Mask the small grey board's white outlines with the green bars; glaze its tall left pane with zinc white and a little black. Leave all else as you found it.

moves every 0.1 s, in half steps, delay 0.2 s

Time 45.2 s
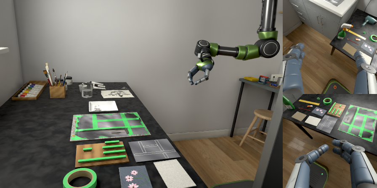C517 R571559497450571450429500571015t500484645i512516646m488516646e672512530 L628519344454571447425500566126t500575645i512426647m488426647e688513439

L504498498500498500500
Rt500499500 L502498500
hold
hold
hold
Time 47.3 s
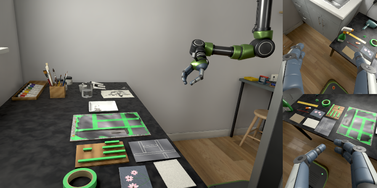C517 R559558495450571450429500571021t500480646i512518646m488518646e657512528 L617518342454571446423500564126t500575645i512426647m488426647e673513437

B554494500
L498500500 B557493500
B560493500
B563493500
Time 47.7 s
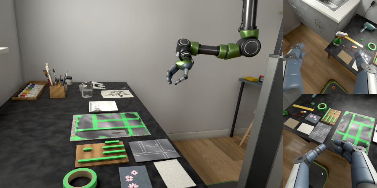C517 R537558492450571450429500571021t500480646i512518646m488518646e635512524 L595518338454571446423500564126t500575645i512426647m488426647e650513434

B565493500
B565493500
B564493501
B562493501
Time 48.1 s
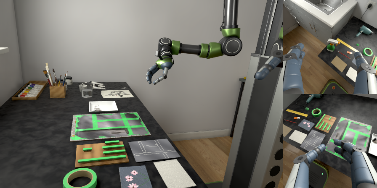C517 R510558488450571450429500571021t500480646i512518646m488518646e607512520 L568518334454571446423500564126t500575645i512426647m488426647e623513429

B560493500
B557493500
B553494500
B549494500
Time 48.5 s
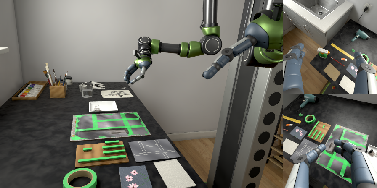C517 R483559484450571450429500571021t500480646i512518646m488518646e582512516 L542519330455571446423500564126t500575645i512426647m488426647e597513426

B544495500
B538496500
B531497500
B524497500
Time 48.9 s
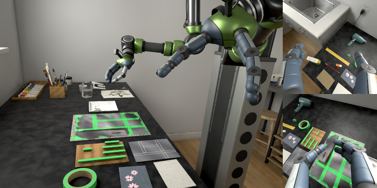C517 R463559481450571450429500570021t500480646i512518646m488518646e563512514 L521519327455571446423500564126t500575645i512426647m488426647e578513423

B517498500
B510498500
hold
hold
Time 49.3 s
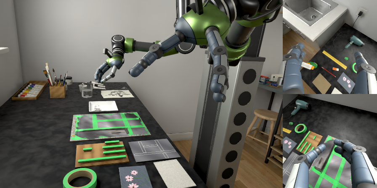C517 R454559480450571450429500571021t500480646i512518646m488518646e555512512 L512519326455571446423500564126t500575645i512426647m488426647e570513422

hold
hold
hold
hold
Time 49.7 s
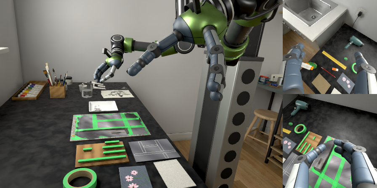C517 R454558480450571450429500571021t500480646i512518646m488518646e555512513 L513518326454571446423500564126t500575645i512426647m488426647e570513422

hold
hold
hold
hold
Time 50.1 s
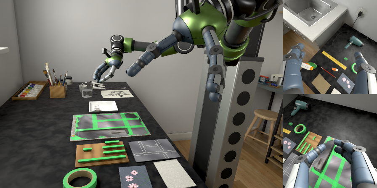C517 R453559480450571450429500571021t500480646i512518646m488518646e555512513 L512519326455571446423500564126t500575645i512426647m488426647e570513422

R502506500e500508500 L502506500e500508500
R502522500e500524500 L502522500e500524500
R502542500e500540500 L502542500e500540500
R500556500e500550500 L502556502e502550504
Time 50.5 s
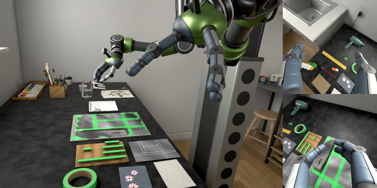C517 R454559480450571450429500571021t500480646i512518646m488518646e555513513 L512519326454571446423500564126t500575645i512426647m488426647e570514422

R502562502e500554500 L502562502e502554504
R502558502e500556500 L502556502e500554502
R502544502e500552500 L502542500e498554496
hold
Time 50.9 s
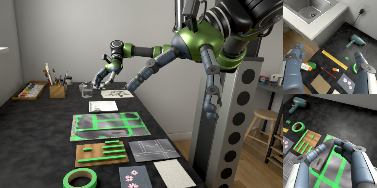C517 R454568480450571450429500570021t500480646i512518646m488518646e554522513 L512528326455571446423500564126t500575645i512426647m488426647e570522422

L502508500
hold
hold
R506506485502504496500
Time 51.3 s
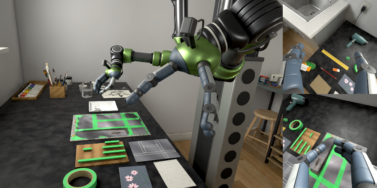C517 R454572480450571450429500571021t500480646i512518646m488518646e555526513 L512532326454571446423500564126t500575645i512426647m488426647e570526422

R508514467505508490500
R512524441510512483500
R516532423512516477500
R518542401515520471500
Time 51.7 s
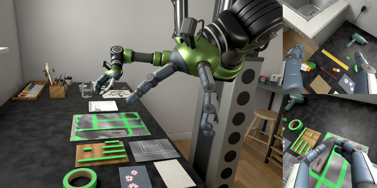C517 R454574475452574454432501573021t500480646i512518646m488518646e555526514 L512532326455571446423500564126t500575645i512426647m488426647e570526422

R522548386517522468500
R523554374520526466500
R524554370522526464500
R526556368522528462500
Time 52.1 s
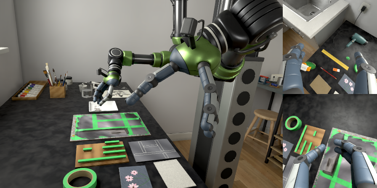C517 R458582458461586467442504581021t500480646i512518646m488518646e550527518 L512532326455571446423500564126t500575645i512426647m488426647e570526422

R526556366520528462500
R524556366520528462500
R524556366520528462500
R524556370520526462500
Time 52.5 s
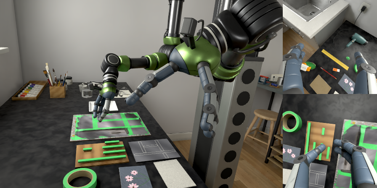C517 R462592437477596484456504590021t500480646i512518646m488518646e536528513 L512532326455571446423500564126t500575645i512426647m488426647e570526422

R523558378520524464500
R521560400515520471500
R516560425510514481500
R511556455
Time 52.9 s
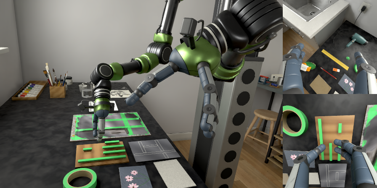C517 R465602417496600498470501595021t500480646i512518646m488518646e520524495 L512532326455571446423500564126t500575645i512426647m488426647e570526422

R506548479
R503530494
R502514500
hold
